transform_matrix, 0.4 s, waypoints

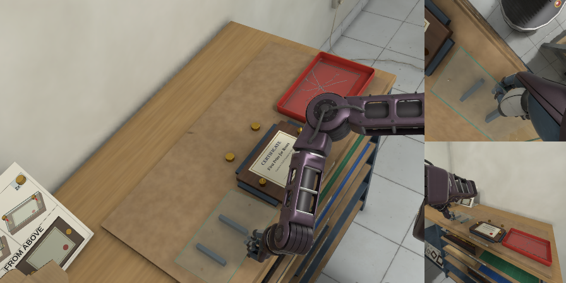R 449 170 105, 96 4 -29, -29 -1 -96, 0, tips 20 62 85, 20 72 105, 6 72 106, -8 34 56, -18 33 51. Base. Camera 94 533 1089, 47 -43 -77, -79 -59 -15
matrix: 0.042 -0.292 0.955 0.449 -0.999 -0.012 0.040 0.170 -0.001 -0.956 -0.292 0.105; gripper: 0.000; thumb: 0.020 0.062 0.085; index: 0.020 0.072 0.105; middle: 0.006 0.072 0.106; ring: -0.008 0.034 0.056; little: -0.018 0.033 0.051
base: 0.000 0.000 0.000

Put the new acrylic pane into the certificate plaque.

matrix: 0.041 -0.325 0.945 0.470 -0.999 -0.018 0.037 0.020 0.005 -0.945 -0.326 0.128; thumb: 0.021 0.071 0.075; index: 0.019 0.064 0.105; middle: 0.005 0.066 0.105
